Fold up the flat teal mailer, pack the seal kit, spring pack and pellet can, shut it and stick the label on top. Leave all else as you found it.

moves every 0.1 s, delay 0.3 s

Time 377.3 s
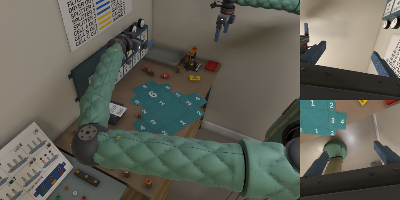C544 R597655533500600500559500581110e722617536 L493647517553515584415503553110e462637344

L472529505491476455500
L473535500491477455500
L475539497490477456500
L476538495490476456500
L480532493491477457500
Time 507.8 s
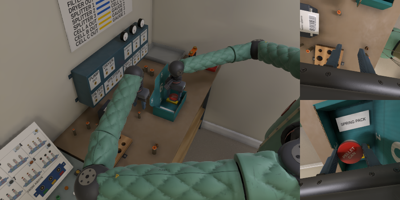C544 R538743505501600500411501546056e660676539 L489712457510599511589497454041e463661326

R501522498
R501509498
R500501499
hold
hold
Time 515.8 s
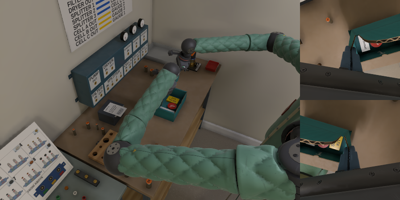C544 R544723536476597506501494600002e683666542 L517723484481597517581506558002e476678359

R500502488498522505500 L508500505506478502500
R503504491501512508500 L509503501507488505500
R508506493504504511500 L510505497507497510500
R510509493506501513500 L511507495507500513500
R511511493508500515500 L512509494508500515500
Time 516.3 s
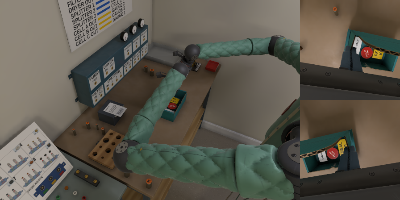C544 R544724531470594516547500588002e685671540 L522725487469594515545500589002e483686366

R511512493508499516500 L511510495508500517500e503502506
R510513494508499516500 L510511495508501517500e504501507
R508514494508500516500 L509512496509501516500e506504507
R508515494508500516500 L508513496509500517500e506505508
R507516495508499515500 L508513496508500517500e507505510
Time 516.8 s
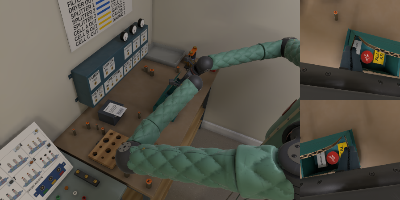C544 R549729528446579529548501588002e700671536 L527730485446579527544499590002e485688366

R507515495508499515500 L507513497508501516500e508505510
R506515496508500514500 L506513497508501515500e508505510
R504513496507500512500 L505511497507501514500
R502510497505500508500e504517490 L503507498505501510500
R502508497503500505528e501511494 L502504499504501507528
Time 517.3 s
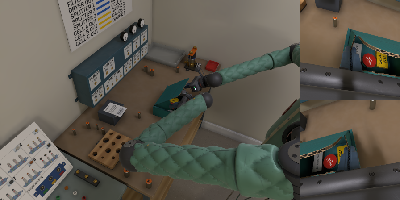C544 R553737526425553539547502588002e713677530 L531738483425555538544498590002e487690370

L502502499
R500502498501500500500 L502500499
L500498499500500501500
hold
L500499499
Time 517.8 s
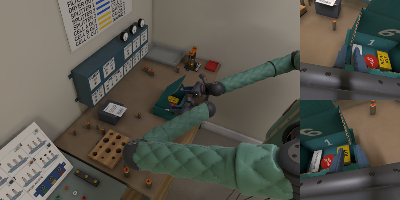C544 R554741525419541542547502588030e717684524 L532742482419541542545498589029e490692372

R502498499 L501498498
R507495496499500498500 L508495495499500498500
R513492493498499496540 L515490490498501496540
R518488492498495492500 L519480482493506496540e493490497
R519487494498491487500 L518471475488511497540e484478494
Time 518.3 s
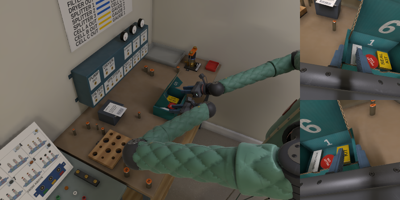C544 R554742525419541543547501588030e717684524 L533741482419541542545499589030e490692372

R513488499499486484500e503463513 L512466473485515498540e477468490
R505494503499484483500e499477509 L505468474484517500540e475464487
R502494505499483483500e494481509 L501468477483518501539e475460486
R503494506499483484500e490480510 L497472482483518500500e477460486
R504494507499483483500e487482511 L495475486482519500500e479458486
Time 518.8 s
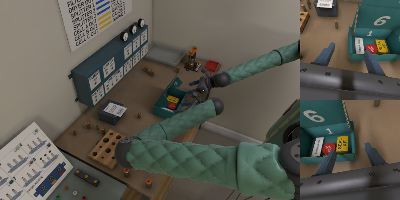C544 R562737523425560528532496595070e721667530 L541728471429554546561512578082e484684369

R504494507499481481500 L489481496480521499500e481456487
R503494506498479479500 L482490508478522498500e485456491
R502495506498478478500 L477495517476523497500e488456496
R501497505499478479518 L475496521476523497500e492457502
R496499504499474486500 L476496522476524497500
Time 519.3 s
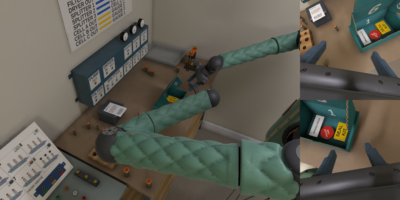C544 R564735528444583504497493600070e717657535 L537716465447570548584534542110e471661361

R489499504499471495500 L478497521476523497500
R483503502500470500500 L486498525479521497500
R480506500500469501500 L493499532482518498500
R479508500499469501500 L504501538487513499500
R479507500500471501500 L515503543492508499500e524502550
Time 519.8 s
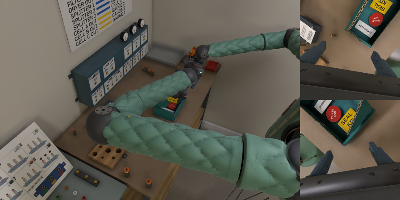C544 R561735531470594482449501586088e703659539 L524716478469591529592537485110e467639363

R484506499500477501500 L522504545494506500500e529506553
R490503499500485501500 L524503543495505500500e531508551
R495499499500492501500 L520502533497504500500e527507541
L514501521498503500500
R500498498501500500500 L507499510
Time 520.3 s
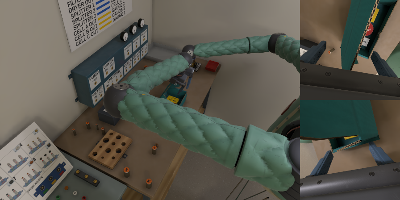C544 R551739532482593467413501550088e686667541 L531718502475596515587529460110e478635386

hold
hold
hold
R500498499
hold
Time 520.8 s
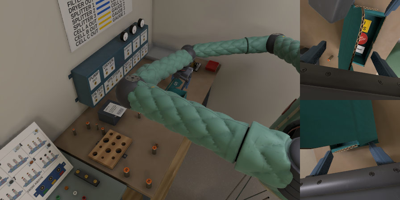C544 R550739532483593467411500546088e684668541 L536719510476596513585527456110e486636397

R501498499
R502498499
hold
hold
R500503499 L495500501498500496500
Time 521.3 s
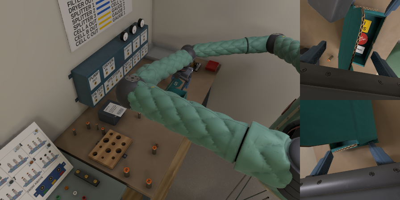C544 R550740532483593467411500546088e684668541 L536719511476596513585528456110e486636397

R500508499 L491502504496500492500
R499510499 L489503504496500491500
R499510499 L490502503496500492500
R500509498 L494501501498500495500
R501507498 L499499500500500498500
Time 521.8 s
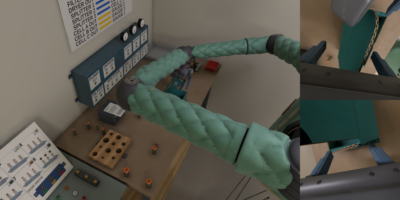C544 R550742532483593467411500546088e684669541 L533720512483598509587519455110e486638397

R502505498 L500502499
R503507497 L501507499
R503510497 L504508497501500503500
R503513497 L508508495502500506500
R503514497 L511511494504500508500
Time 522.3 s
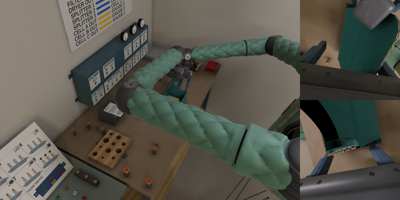C544 R550746532483593466411500546087e683671540 L531722513489599506588512455110e486641396

L512515494505500509500e506502508
L509519495506500510500
L506522497506500512500
L501522499506500512500
L496521501506500512500
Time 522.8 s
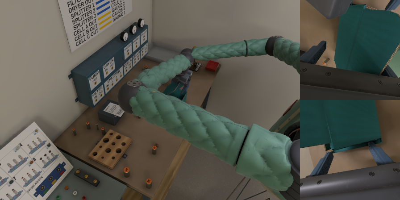C544 R550746532482592466411500546087e683671540 L536727510477596512586526456110e487641398

L491521503506500512500
L489519504506501512500
L488513504506500511500e509503510
L489508504505500510465
L497497500
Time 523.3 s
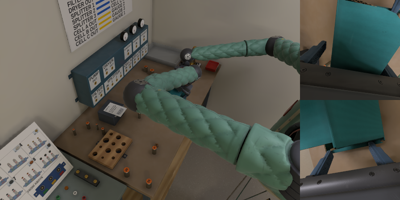C544 R550746532482592465411500546087e682672540 L536738510456587522577549460110e491644402

L507486495500500499500
L516472491498500493500
L523462488496500491500
L526458486495500490500e495482497
L526456487495500489500
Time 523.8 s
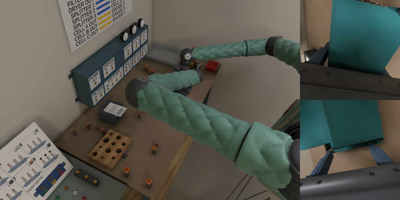C544 R550746532482592465411500546087e683671540 L535739511448581526572558463085e493643404

L515456492493500486500
L502459498491501482500
L484467506490500479500
L474474511489500478500
L476481511491500483500
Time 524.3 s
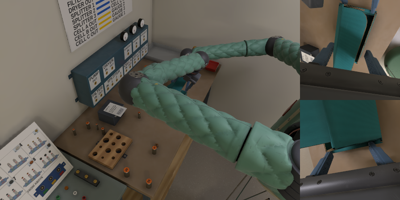C544 R550746532482592465411500546087e683672540 L546715505470594516584534457075e488634400

L484487508495500489500
R504514497 L494493503498500495500
L498497500499500498500
Le503499504
hold
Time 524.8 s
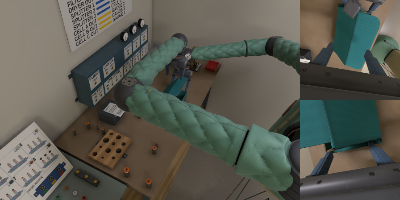C544 R550746532482592465411500546087e683672540 L536704510500600501589501454075e485636395

hold
hold
hold
hold
hold
L500499499
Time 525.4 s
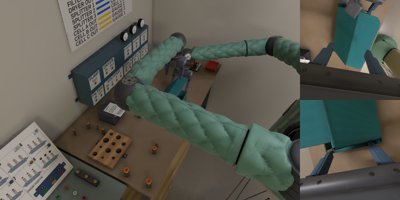C544 R550746532482592465411500546087e683671540 L536704510500600500589500454075e485635395

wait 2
L502510498
L504520497
L505524496
L505524496
L507525496
L508524495
L507523495e505512504
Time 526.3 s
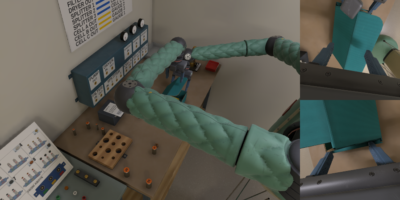C544 R550746532482592465411500546087e683671540 L537711510500600500589500454075e485640395

L504521497e505510504
L500519499e505513503
L498518500
L496516501
L494514501
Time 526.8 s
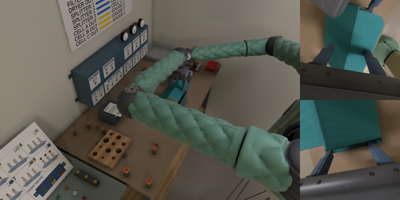C544 R550746532482592465411500546087e683671540 L541725508501600500589499454076e487646396

L494512502
L494511502
L496511501
L499511499
L500507499
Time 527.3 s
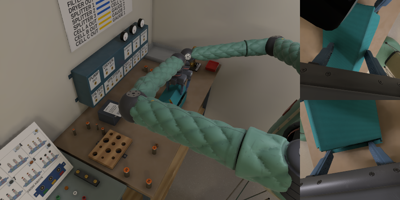C544 R550746532482592465411500546087e683671540 L539733509501600500589499454076e488652396

hold
hold
L500501499501500502500
L501504499502500503500
L502505498503500505500
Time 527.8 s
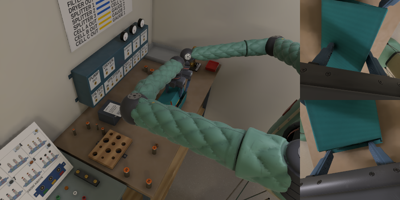C544 R550746532482592465411500546087e683671540 L538738509501600500589499454076e489654396

L502506498504500508500
L502506498504500508500
L502505498503501506500e504498506
L502504498502501504500
L501504499
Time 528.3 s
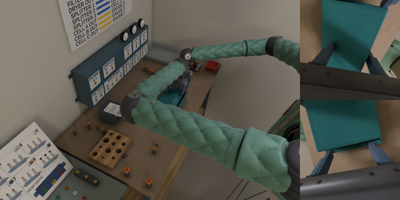C544 R550746532482592465411500546087e683671540 L539739509495600503589506454076e489654397

L501505499
L502506498499500499503
L504506497497500495500
L506506496495500490500
L507506495495500489500
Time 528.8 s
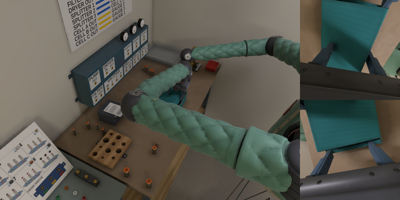C544 R550746532482592465411500546087e683671540 L540741508486599508588516454076e489652398

L508506495495500490500
L508505495495501490500
L506505496496501490500
L504505497497500492500
L503504498497500495500
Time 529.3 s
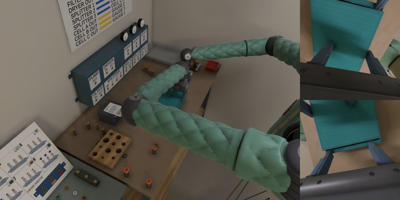C544 R550746532482592465411500546087e683671540 L542744507498600501589502454080e490657396

hold
L503504498
L503504498499500497500
hold
hold
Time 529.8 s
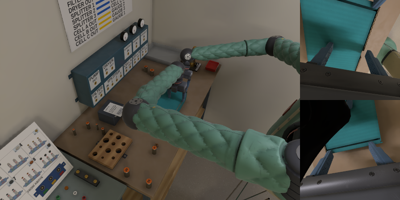C544 R550746532482592465411500546087e683671540 L543745507508600496588492454079e490661396

R503506497 L503496498e503501504
R503496498502499499460 L502486497499500498460e500494503
R500480506501499496460 L496470495500500500460e494486497
R495465517501500492460 L486460490502499504460e489478493
R491463527500500489460 L467473481506499513460e483475484
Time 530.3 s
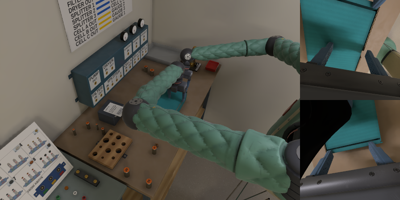C544 R550746532482592465411500546087e683671540 L543745507508600496588491454079e490660396

R489470532499500487460 L450492474510499521500e480477477
R491480527499500489460 L442503473511499523500e481480475
R494488518499499493478 L443504474511500523500
R498495509 L444503474511499524500
R500497502500500499500 L443502473511499524500
